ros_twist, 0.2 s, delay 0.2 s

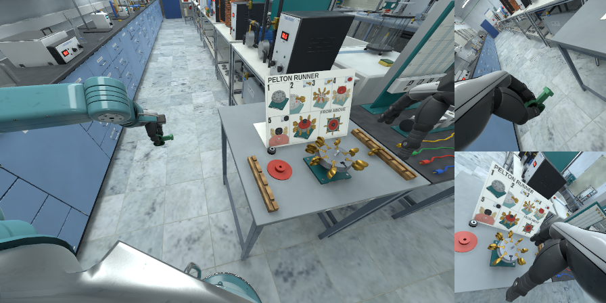R 496 -223 1148, 0 0 -100, 100 0 0, 96, tips 15 -12 123, 21 106 124, 4 106 125. L 420 371 1013, -1 0 -100, -88 -48 1, 3, tips 15 -39 123, 22 -56 124, 4 -57 126. Base. Camera 141 26 1364, 64 23 -74, 34 -94 0

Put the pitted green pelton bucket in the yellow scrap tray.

right_twist: {linear: {x: 0.000, y: 0.000, z: 0.000}, angular: {x: 0.00, y: 0.00, z: 0.00}}
right_gripper: {position: 0.096}
right_thumb: {thumb_x: 0.000, thumb_y: 0.000, thumb_z: 0.000}
right_index: {index_x: 0.000, index_y: 0.000, index_z: 0.000}
right_middle: {middle_x: 0.000, middle_y: 0.000, middle_z: 0.000}
left_twist: {linear: {x: 0.000, y: 0.000, z: 0.000}, angular: {x: 0.00, y: 0.00, z: 0.00}}
left_gripper: {position: 0.000}
left_thumb: {thumb_x: 0.000, thumb_y: 0.000, thumb_z: 0.000}
left_index: {index_x: 0.000, index_y: 0.000, index_z: 0.000}
left_middle: {middle_x: 0.000, middle_y: 0.000, middle_z: 0.000}
cmd_vel: {linear: {x: 0.048, y: 0.298}, angular: {z: -0.53}}
